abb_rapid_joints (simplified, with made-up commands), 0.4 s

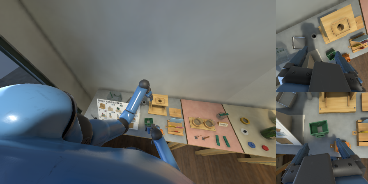R joints -41 -12 96 -10 -56 20, 388 16 126, 45 21 -87, 43 -90 0, 94. L joints -7 17 97 3 -100 -12, 580 139 295, 24 -9 -97, -34 -94 0, 94. Torso joints 845. Base. Camera 100 30 1003, 56 23 -79, 39 -92 0
T_ROB_R: MoveAbsJ [-41.5,-11.6,96.1,-9.6,-55.8,19.7], v10, fine, tool0;
T_ROB_R: g_MoveTo 94.0;
T_ROB_L: MoveAbsJ [-7.3,17.5,96.8,3.4,-99.6,-11.7], v10, fine, tool0;
T_ROB_L: g_MoveTo 94.0;
Set_torso [845.0];
Set_base [0.0,0.0,0.0];

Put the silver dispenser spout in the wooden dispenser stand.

T_ROB_R: MoveAbsJ [-41.5,-11.8,96.4,-9.6,-55.8,19.7], v150, fine, tool0;
T_ROB_L: MoveAbsJ [-7.5,17.3,97.2,3.3,-99.7,-11.6], v150, fine, tool0;
Set_base [42.2,27.2,-0.2];
